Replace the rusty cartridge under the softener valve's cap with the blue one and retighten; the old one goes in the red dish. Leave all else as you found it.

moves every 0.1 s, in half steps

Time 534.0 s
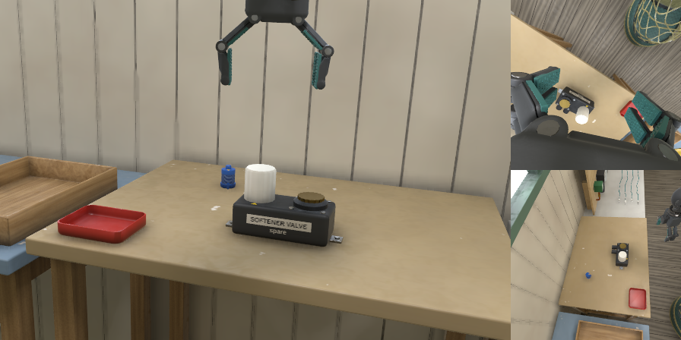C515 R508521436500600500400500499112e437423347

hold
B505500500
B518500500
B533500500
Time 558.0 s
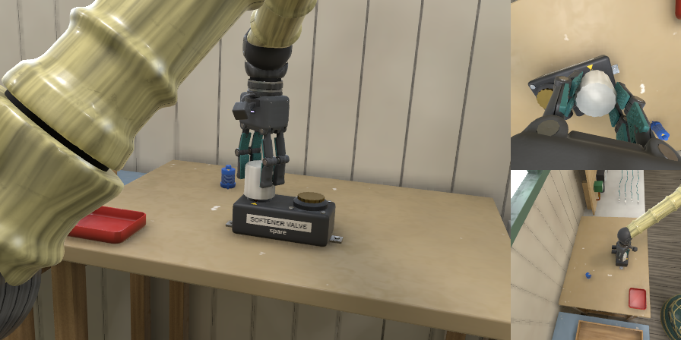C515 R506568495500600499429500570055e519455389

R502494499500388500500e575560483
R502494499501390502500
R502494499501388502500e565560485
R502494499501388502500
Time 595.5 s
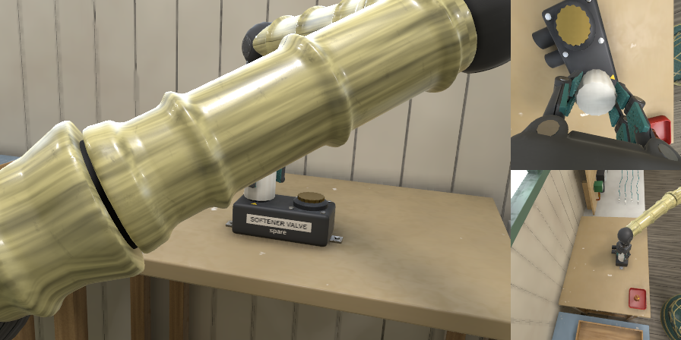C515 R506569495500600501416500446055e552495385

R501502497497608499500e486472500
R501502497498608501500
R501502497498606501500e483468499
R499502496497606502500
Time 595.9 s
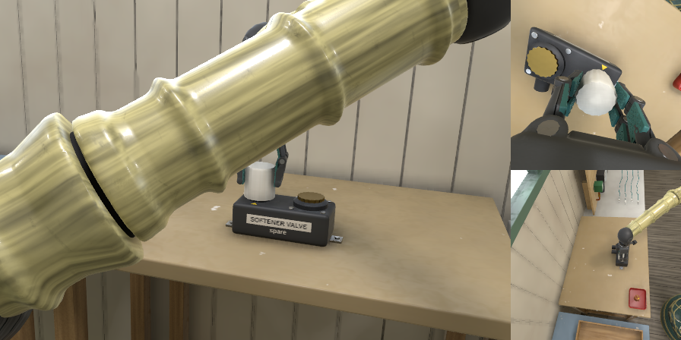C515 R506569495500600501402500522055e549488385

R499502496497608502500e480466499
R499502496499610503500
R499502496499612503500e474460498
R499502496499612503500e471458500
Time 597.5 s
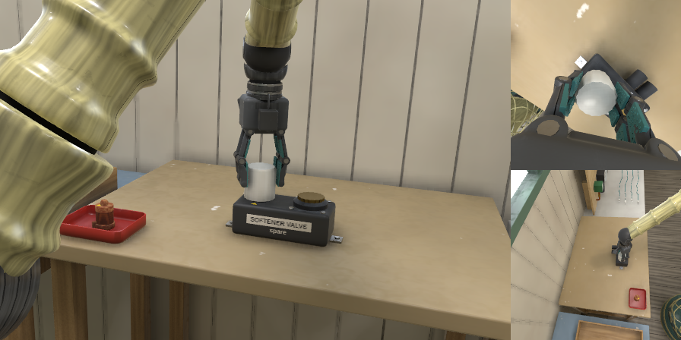C515 R506569494500600501598500519055e508448392

hold
R500502500500500500500
hold
hold
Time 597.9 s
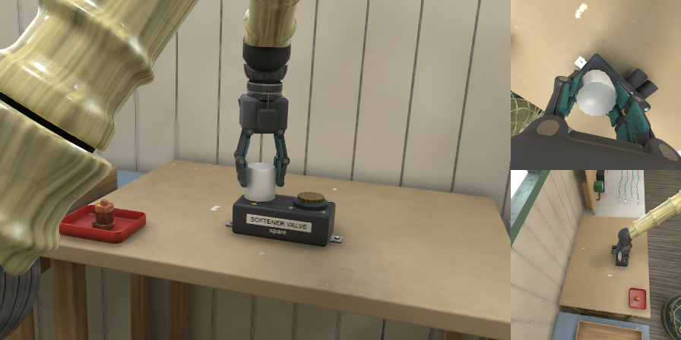C515 R506569494500600501598500518055e506448393

R498502501500498500518
hold
hold
R500500500
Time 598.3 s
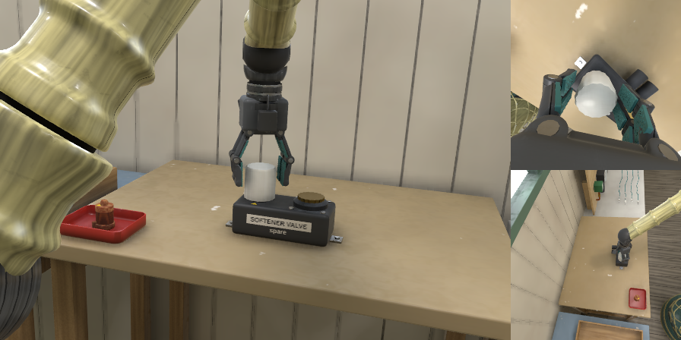C515 R506570495500600500598500518073e506448393

hold
hold
R498498501500482500500e484492506
R498498501500452500500e482492505
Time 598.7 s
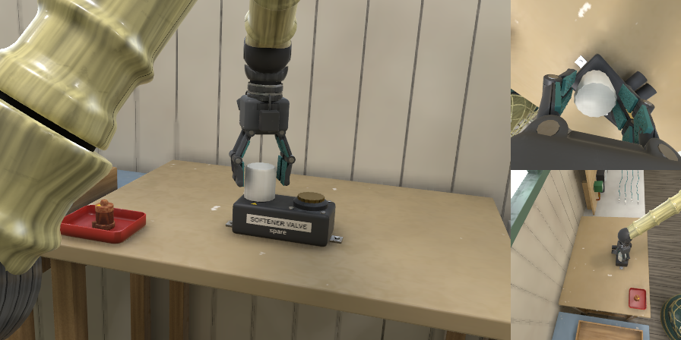C515 R506570495500600501596500528073e505447393

R497498499499424498500
R499500498500402500500e564534481
R502500499500392500500e589548474
R502500499500390500500
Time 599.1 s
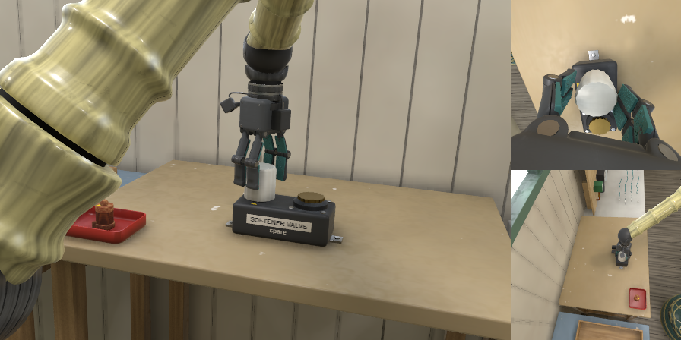C515 R506570495500600500553500585073e515453390

R497498499500390500500e577554482
R497498499500388500500e575560483
R500500500500388500500e569562488
R500502500500388500500
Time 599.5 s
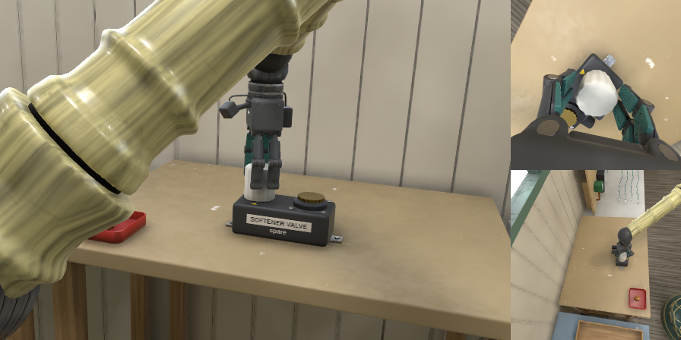C515 R506570495499600500472500596073e531465387

R498500501500388500500e555556492
R497498499500390500500
R499500498500390500500e544554497
R500500500500390500500
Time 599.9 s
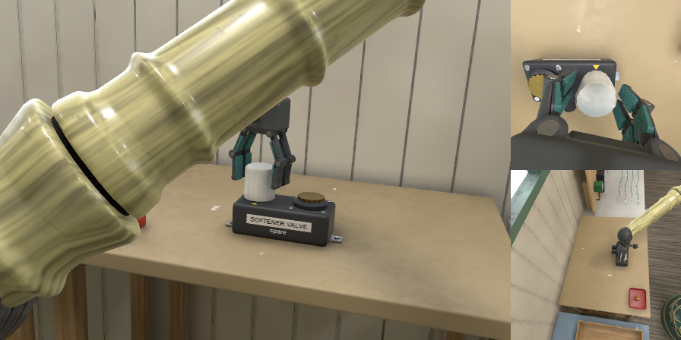C515 R506569495499600500410499545073e541477386

R500500500500390500500e535550498
R497498499502388499500
R497500499502390499500e526542499
R499500498500392500500
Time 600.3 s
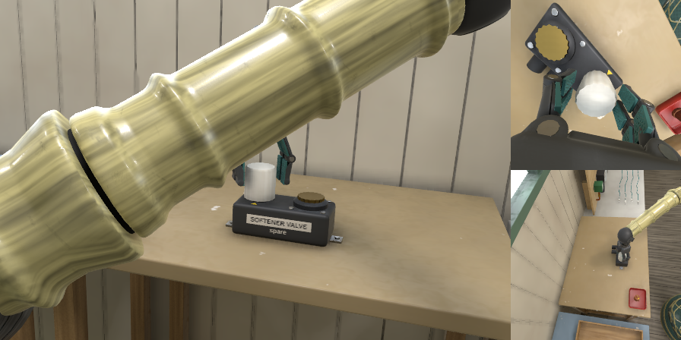C515 R506569495500600500407500464073e548486385

R499500498500394500500e524546503
R497498499500394500500e532564505
R500500500500396500500
R500500500500394500500e517536503
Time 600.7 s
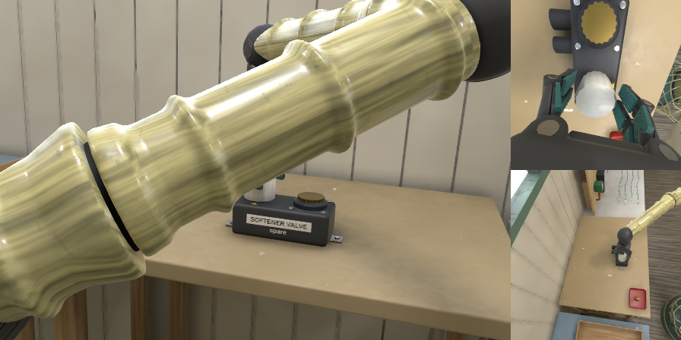C515 R506569495500600499460499409073e553497386

R497498499500394500500
R497498499502394499500
R498500501502394499500e508522502
R499500498500394500500
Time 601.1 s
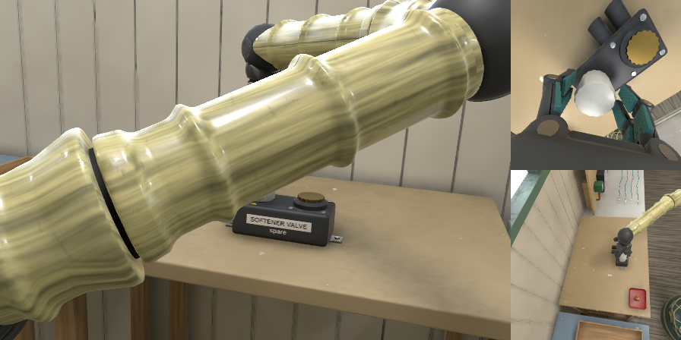C515 R506569495501600500537500407073e555502386

R499500498500394500500
R497498499500394500500e507518500
R497498499500394500500
R500500500500394500500
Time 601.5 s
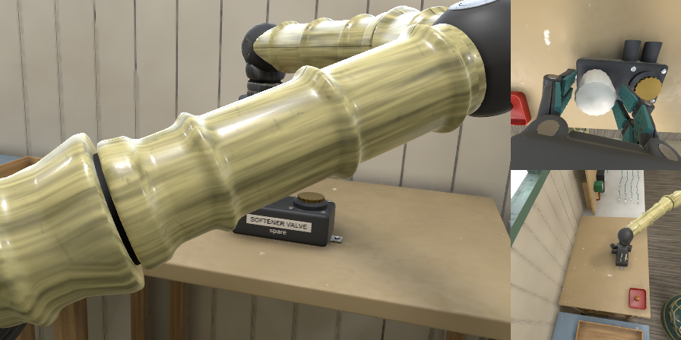C515 R506569495500600500592500461073e557506386

R500500500500394500500e507518500
R497498499502404499500
R497498499502416499460
R497498499500446500460
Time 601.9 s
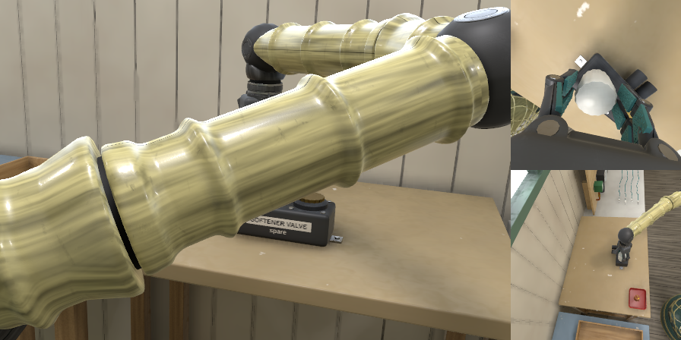C515 R506569495501600501596499526062e558509386

R500498500500478500460
R500500500500496500490
R500500500500502500490
R500500500500502500490
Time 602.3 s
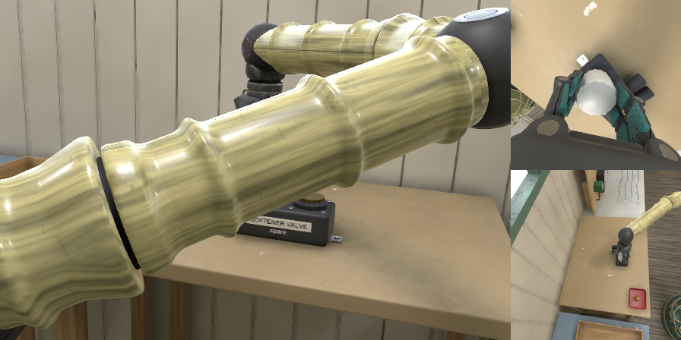C515 R506569495500600501595499531056e558509386

hold
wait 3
R500500500500532500500
R500500500500564500500e498496501
R500500500500588500500
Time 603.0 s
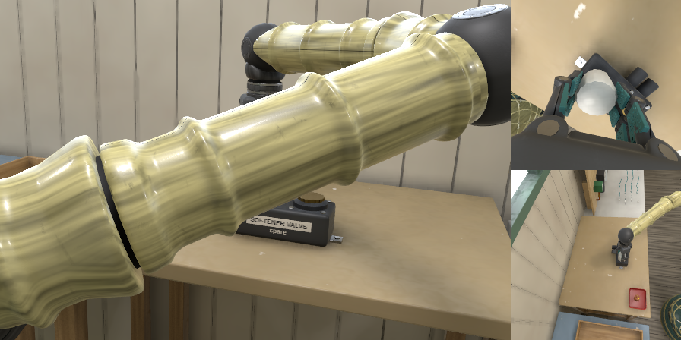C515 R506569495501600501600499508056e558508386

R500500500500600500500
R500500500500608500500e494486499
R502500499500610500500
R502500499500608500500
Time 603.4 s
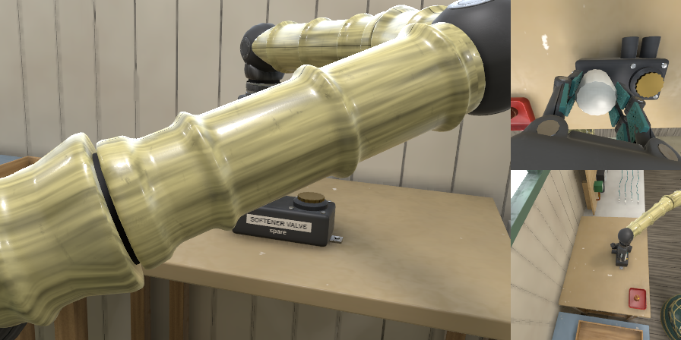C515 R505569495501600500578499437056e556505386

R502502499500606500500e494486499
R502502499500606500500
R502502499500608500500
R503502498500608500500e495484496
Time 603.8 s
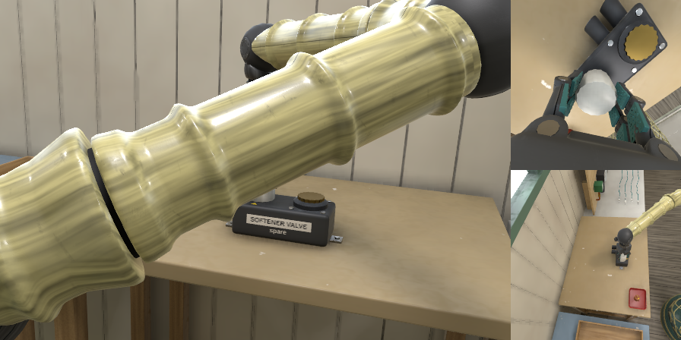C515 R505569495501600500510499401056e555500386

R503502498500608500500
R503502498500610500500e493482497
R502502496500608500500
R502502496500608500500e489476498
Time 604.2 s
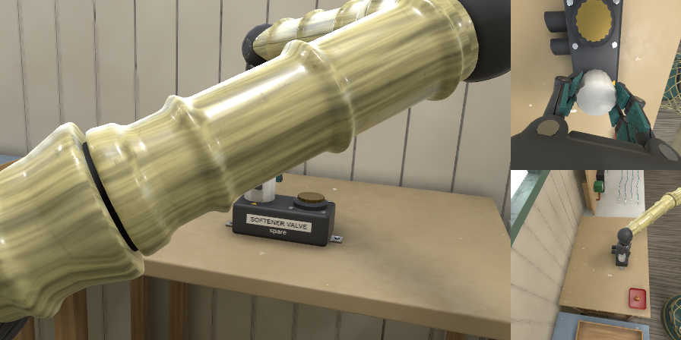C515 R506569495500600500436500423056e553497386

R501502497497608499500
R501502497497608499500e486472500
R501502497497608499500
R501502497498608501500e484470498
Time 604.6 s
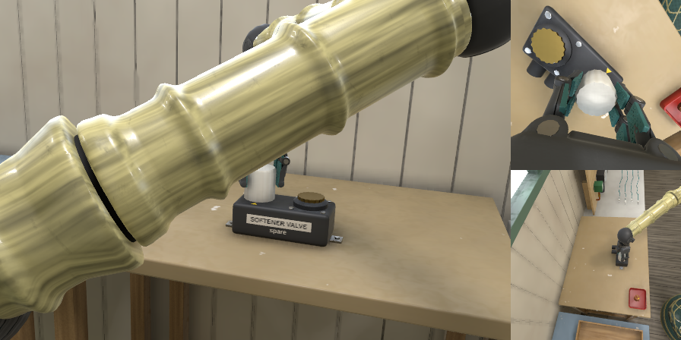C515 R506570495499600500400499492055e550490385

R501502497498606501500
R501502497498608501500e480466499
R501502497498608501500
R501502497498606501500e474460501
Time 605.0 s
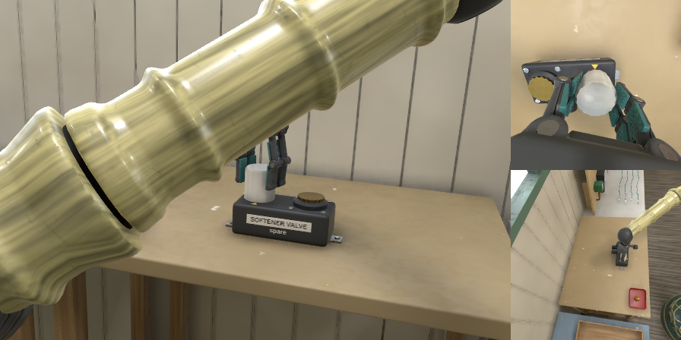C515 R506570495499600500424499565055e545482385

R499502498498608501500e472460502
R499502498498608501500
R499502498500606500500e461452502
R499502498500608500500
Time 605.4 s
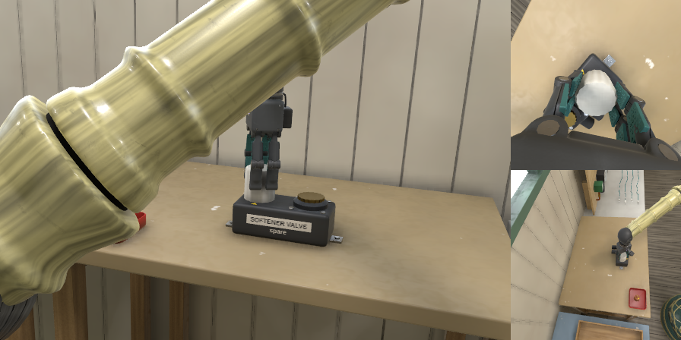C515 R506570495499600501493499600055e538473386

R499502498500608500500e450448507
R499502498500608500500e447448511
R500502500500606500500
R500502500499594498500e441450516
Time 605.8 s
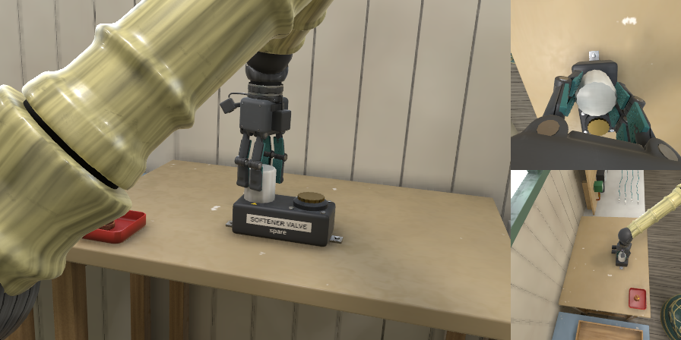C515 R506570495499600501566499575055e527461387

R500504500497578499500
R500502500498558501500e441460516
R500502500500542500500e437460518
R500502500501524497500
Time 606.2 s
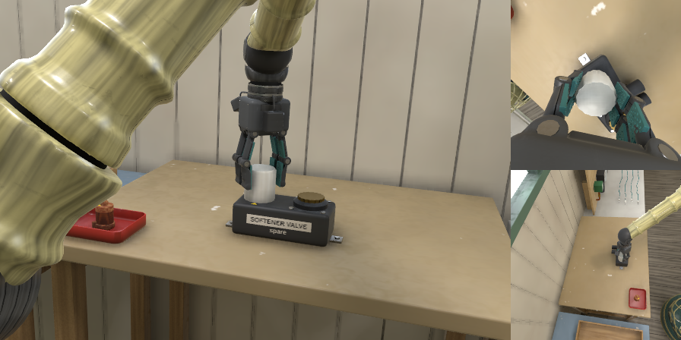C515 R506570495499600501592500539056e515453390

hold
hold
R500502500500516500500e465480512
R500502500500528500500e437466518
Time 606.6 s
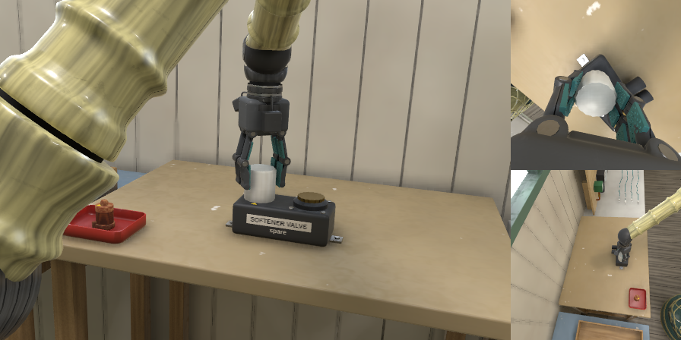C515 R506570495500600500594500533056e511451392

R498502501499532498500e428464522
R498500501501528497500e434470520
Re454480514
hold
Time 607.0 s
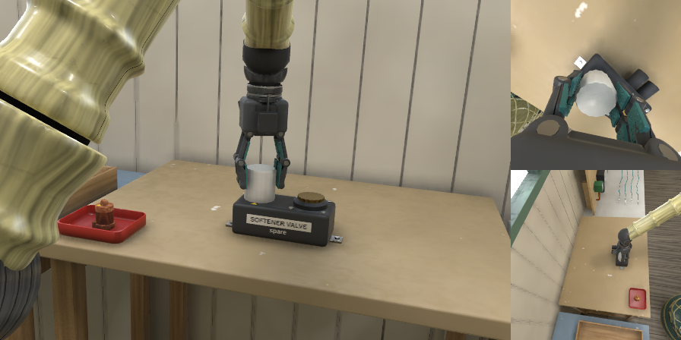C515 R506570494500600501598500518057e500445395

R500500500500506500500
hold
R500500500500502500517
hold
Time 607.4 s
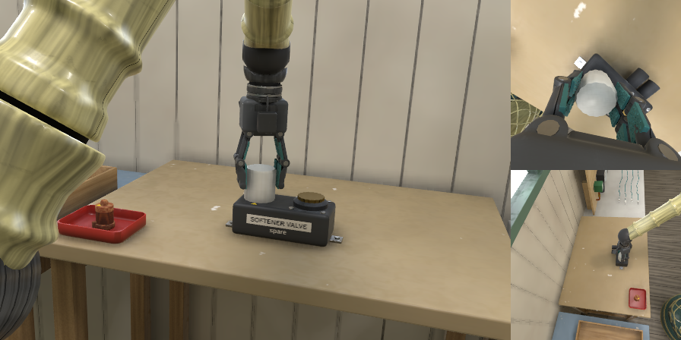C515 R506570494500600500599500516058e499445395

hold
hold
R498496501500502500507
R498482501e477488498
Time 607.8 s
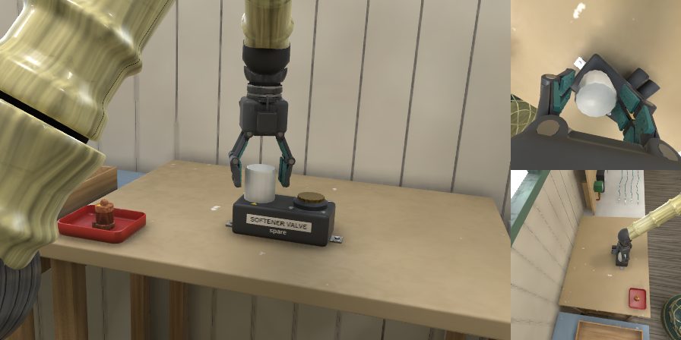C515 R506570495500600500599500515080e499445395

R499464498500500500518e456476496
R497434499e430462489
R495412496500500500520e409454486
R491404482e395450476
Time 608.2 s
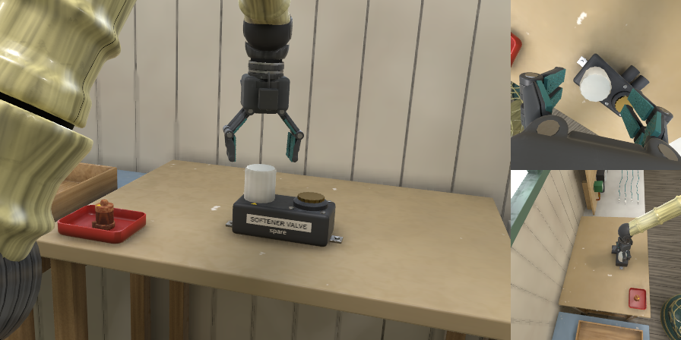C515 R506558494500600501599500515108e485437393

R484408465499500498505e388452466
R476420446e380454457
R470440433e380460457
R474460443e398472467
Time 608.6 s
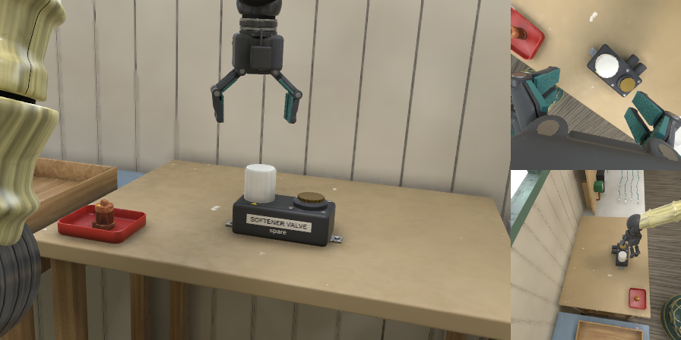C515 R501541484500600501599500515112e461428385

R483476461e427486481
R494490480e461496492
Re487498499
hold
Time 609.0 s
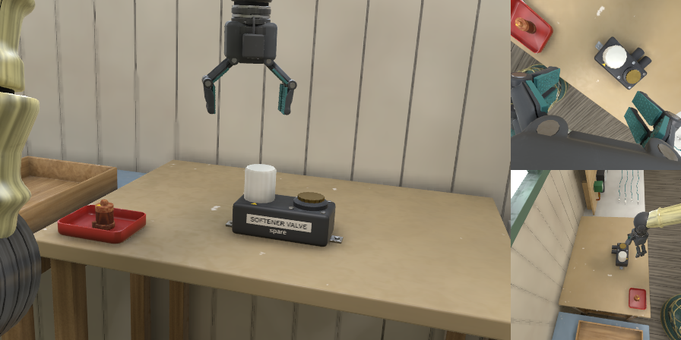C515 R499537479500600501599500515112e451426382

hold
hold
hold
hold
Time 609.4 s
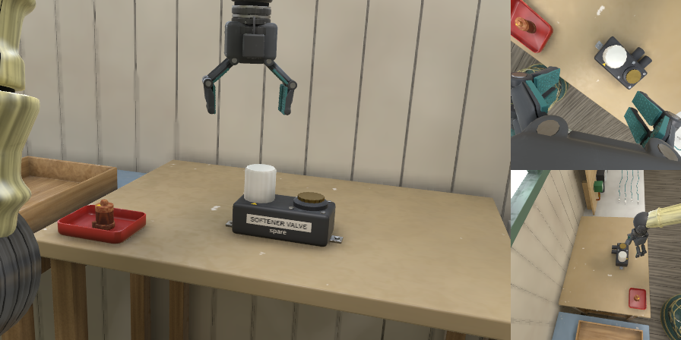C515 R499537479500600500599500515112e451426382

hold
hold
hold
hold
